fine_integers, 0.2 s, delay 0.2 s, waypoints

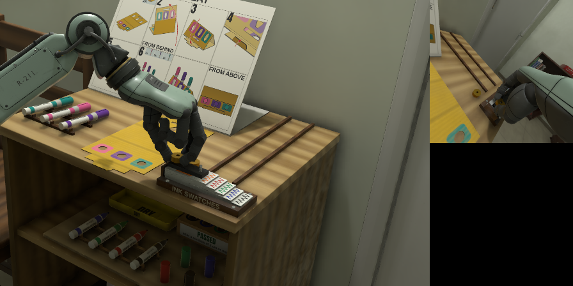R 511 -185 59, 11 -14 -98, 59 -79 18, 12, tips 19 39 147, 32 68 149, 6 72 150, -13 52 68. Camera -122 -898 537, 65 63 -43, 73 -68 9
51128,-18457,5851,28146,9371,930,1221,1851,3896,14747,3170,6816,14918,559,7238,15012,-1335,5173,6780

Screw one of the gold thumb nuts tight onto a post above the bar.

50984,-18612,5851,28416,8272,816,9,2116,4687,14546,3068,6403,14814,657,6756,14817,-1334,5105,6775
